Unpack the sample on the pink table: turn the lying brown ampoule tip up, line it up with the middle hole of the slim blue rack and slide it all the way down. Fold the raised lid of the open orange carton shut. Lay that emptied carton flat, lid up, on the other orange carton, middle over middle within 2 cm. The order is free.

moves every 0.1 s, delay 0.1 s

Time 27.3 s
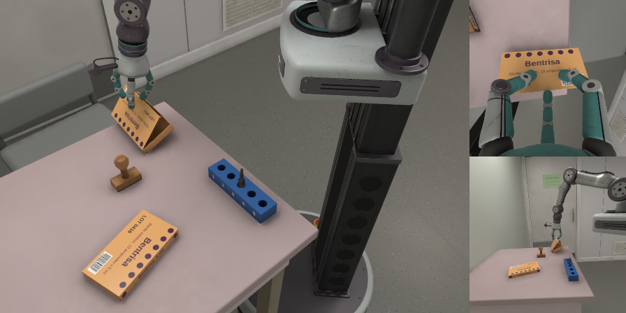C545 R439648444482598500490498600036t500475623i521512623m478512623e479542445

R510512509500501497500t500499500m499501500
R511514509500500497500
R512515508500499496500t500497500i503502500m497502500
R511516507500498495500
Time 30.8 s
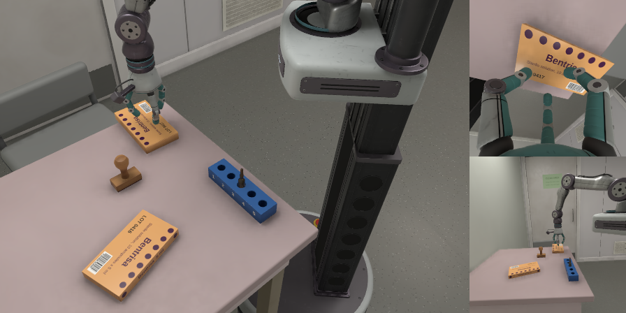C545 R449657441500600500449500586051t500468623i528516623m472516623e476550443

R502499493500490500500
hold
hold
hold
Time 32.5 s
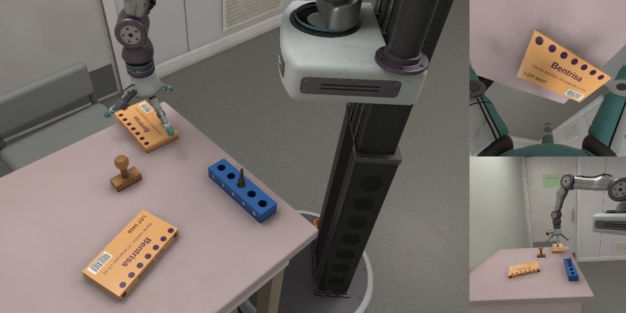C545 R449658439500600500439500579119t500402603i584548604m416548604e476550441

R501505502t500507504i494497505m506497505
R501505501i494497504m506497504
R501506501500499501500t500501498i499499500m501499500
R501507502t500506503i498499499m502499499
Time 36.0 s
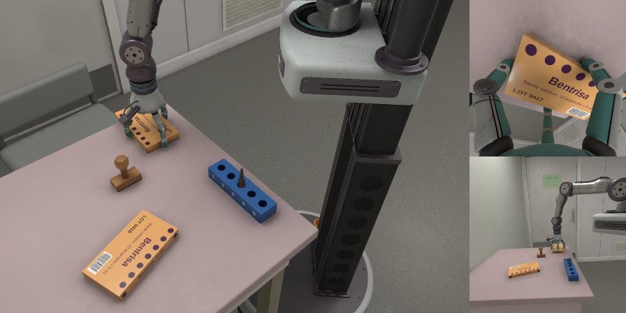C545 R448669439500600500439500579100t500444624i550529623m450529623e473560441

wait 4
R501494501
R501487501
R501476500
R501466498500499500500
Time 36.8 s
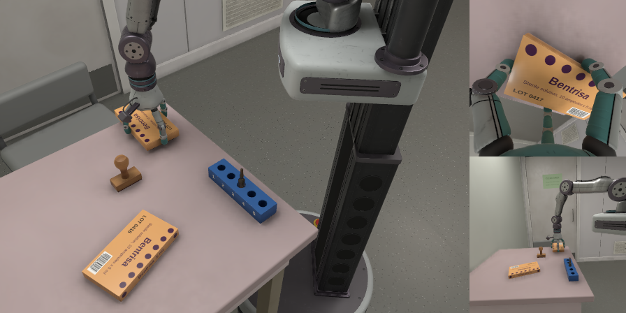C545 R448666439500600500439500579100t500444624i550529623m450529623e474558441

R502457496500498500500
R502452493500496500500
R503456485500489499500
R504466476500481499500
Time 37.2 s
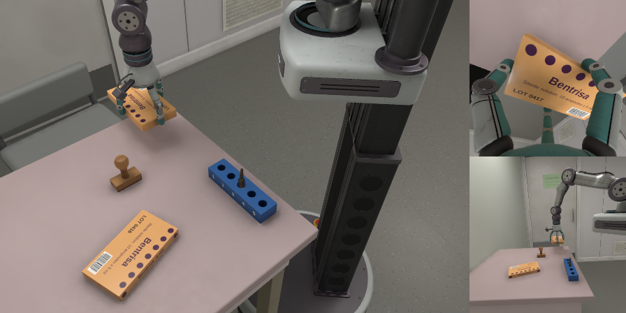C545 R449648437499600500435499576100t500444624i550529623m450529623e479544440

R505480470500476500500i492496501
R505491468500474500500
R504497468500473500500
R504500467500473500500
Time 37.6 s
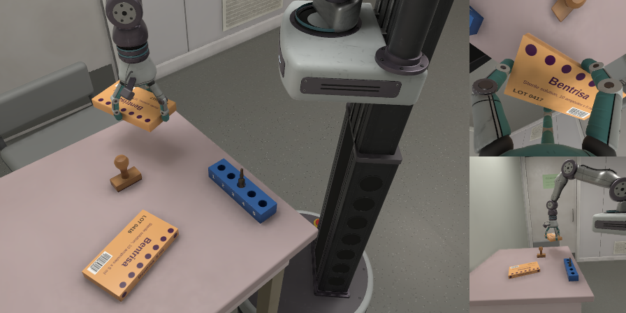C545 R450640423500600500413500549100t500444624i550529623m450529623e483537433

R505500467500473500500i493496501
R505500467500473500500m508496501
R505500467500473500500m508496501
R504500466500473500500m508496501
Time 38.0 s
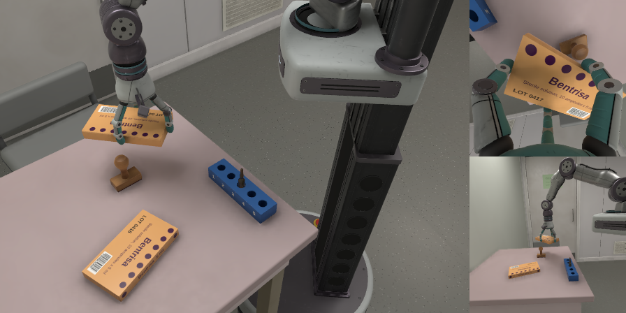C545 R452641409500600500401500511100t500444624i550529623m450529623e485538423

R504500466500473500500m508496501
R505500466499473500500m508497501
R505500466499473501500m508497501
R505499465499473500500m508497501
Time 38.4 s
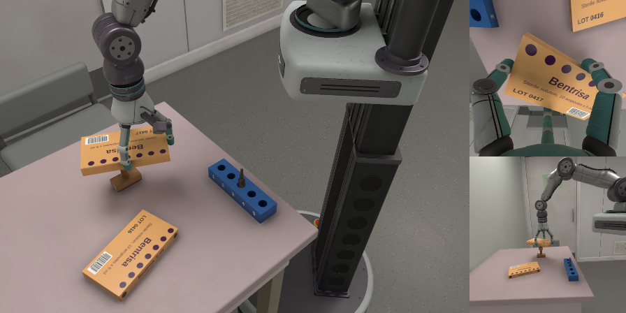C545 R454641394500600500404500472100t500444624i550529623m451529623e487541415

R505499465500473500500m508497501
R505500465500473500500m508497501
R504503463499474500500m508497501
R504507463499474500500m508497501
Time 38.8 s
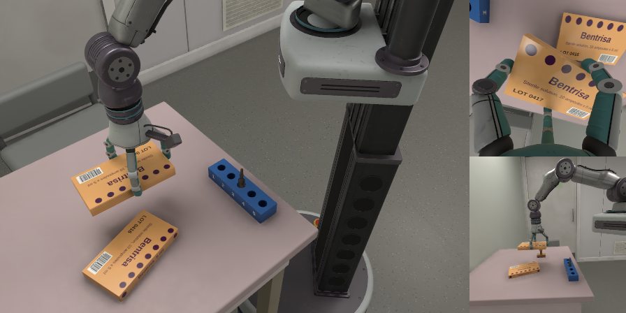C545 R456641379500600500422500437100t500444624i550529623m451529623e490545406

R505514466499478500500m508497501
R504521470499482501500m508497501
R503526477499489501500i492497501m508497501
R502527485499495500500i492497501m508497501
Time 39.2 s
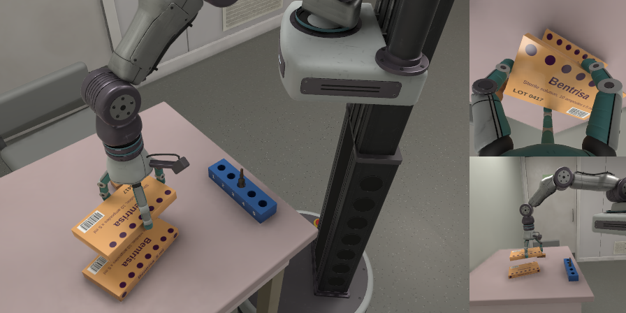C545 R457650363500600500445500416100t500444624i550529623m451529623e492560397

R502522492500498500500i492497501m508497501
R501515496i492497501m508497501
R501507498i492497501m508497501
R501501500499500501500i492497501m508497501
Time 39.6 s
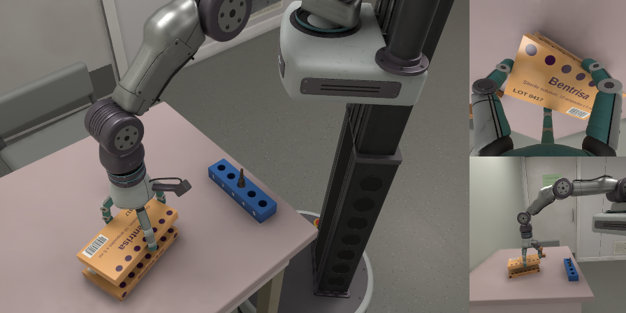C545 R457657361500600500447500415100t500444624i550529623m451529623e493568395

Ri492497501m508497501
R501499502i492497501m508497501
Ri492497501m508497501
Ri493497501m507497501
R500502501t500502500i493497501m507498501
